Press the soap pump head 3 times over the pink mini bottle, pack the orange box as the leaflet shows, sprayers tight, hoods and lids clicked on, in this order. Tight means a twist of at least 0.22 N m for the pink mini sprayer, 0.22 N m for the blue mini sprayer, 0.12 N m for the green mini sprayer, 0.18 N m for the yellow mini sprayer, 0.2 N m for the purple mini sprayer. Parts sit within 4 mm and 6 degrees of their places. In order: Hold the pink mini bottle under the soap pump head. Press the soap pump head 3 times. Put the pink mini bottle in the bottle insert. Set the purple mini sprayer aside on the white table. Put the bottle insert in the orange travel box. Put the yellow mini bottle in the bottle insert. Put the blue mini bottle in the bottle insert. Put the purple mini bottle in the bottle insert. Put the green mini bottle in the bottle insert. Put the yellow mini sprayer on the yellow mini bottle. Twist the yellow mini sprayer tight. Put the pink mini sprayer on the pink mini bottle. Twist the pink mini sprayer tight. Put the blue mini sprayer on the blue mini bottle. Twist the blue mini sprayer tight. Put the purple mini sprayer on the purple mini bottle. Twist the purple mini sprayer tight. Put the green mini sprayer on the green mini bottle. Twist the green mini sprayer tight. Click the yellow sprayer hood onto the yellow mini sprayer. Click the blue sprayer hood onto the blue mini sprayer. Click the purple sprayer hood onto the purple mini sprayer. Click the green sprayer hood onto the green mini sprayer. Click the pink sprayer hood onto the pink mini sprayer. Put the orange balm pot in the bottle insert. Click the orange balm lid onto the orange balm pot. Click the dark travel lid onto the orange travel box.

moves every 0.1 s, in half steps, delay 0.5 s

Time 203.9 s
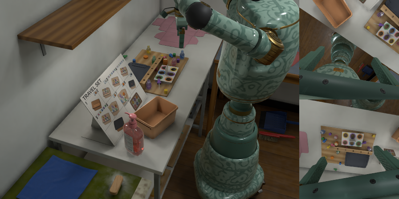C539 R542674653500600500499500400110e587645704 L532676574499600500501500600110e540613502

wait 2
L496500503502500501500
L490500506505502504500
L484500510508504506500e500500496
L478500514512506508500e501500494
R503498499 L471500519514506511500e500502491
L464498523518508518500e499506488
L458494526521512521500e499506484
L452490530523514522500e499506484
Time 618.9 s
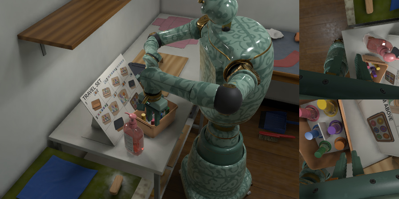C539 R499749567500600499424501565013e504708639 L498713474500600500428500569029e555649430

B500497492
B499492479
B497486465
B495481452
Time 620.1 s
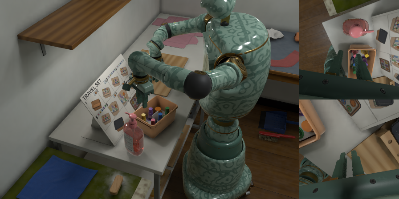C539 R505749603500600500441500580013e531708675 L484713511500600500445500584029e527649459

B498488470
B499494485
hold
hold
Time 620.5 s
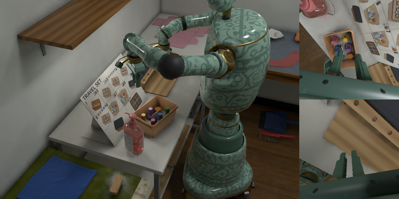C539 R518749632500600500458500591013e556708696 L479713547500600500463500593029e511649486

hold
R502500501
hold
hold
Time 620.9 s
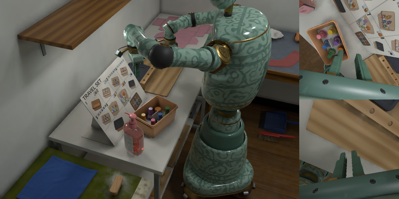C539 R525749643500600500465500594013e564708702 L479713561500600500470500595029e507649494

hold
R500506500e496494505 L500506500e496516498
R500520500e489490513 L500520500e489542495
R500538500e485498517 L500538500e486564493
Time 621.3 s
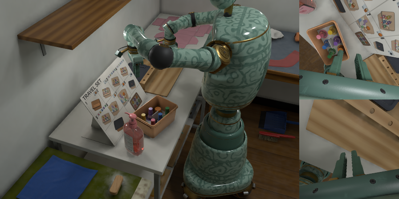C539 R524749642500600500465500594013e564708702 L479713560500600500470500595029e507649494

R500550500499500497500e483510516 L497550501e483574494
R502552501e484518514 L497552501e483574494
R502544501e485520513 L500546500e485566495
R503538499e484520510 L503538499500500500500e487562496
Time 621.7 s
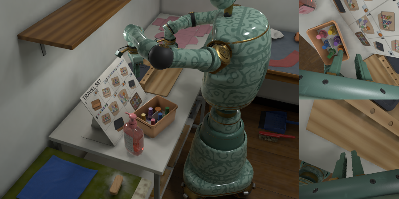C539 R524750642500600500465500594013e564707702 L479714560500600500470500595029e507650494

R501536498e482518509 L503536499e487560494
R501530498e481514511 L503530499e489558495
R502516501501500503500e482502509 L503516499e491550496
Re492492507 L503502499e495526497
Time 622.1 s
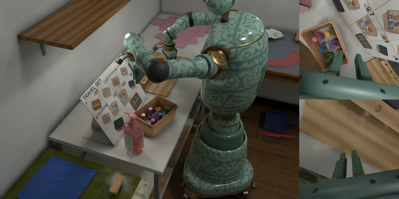C539 R524761642501600500465500594013e560710706 L478725560500600500470500595029e503669492

R503498499500500500500
hold
hold
hold
